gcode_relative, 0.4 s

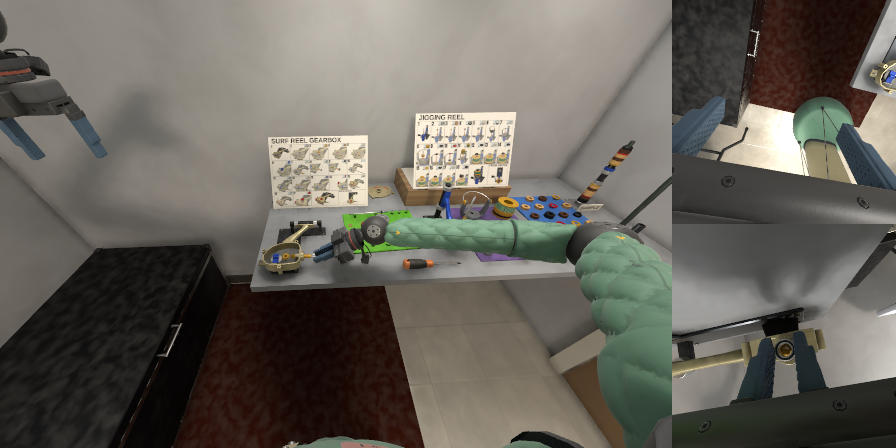R 630 20 850, 1 86 -50, -100 2 0, 19. L 603 498 1233, 0 0 -100, 0 -100 0, 110. Base. Head -4 41. Camera 127 -5 1427, 75 -5 -66, -7 -100 0

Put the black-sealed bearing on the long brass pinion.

T1 G91 G1 X0.3 Y5.3 Z-0.3 A0.0 B0.0 C0.0 S0.0
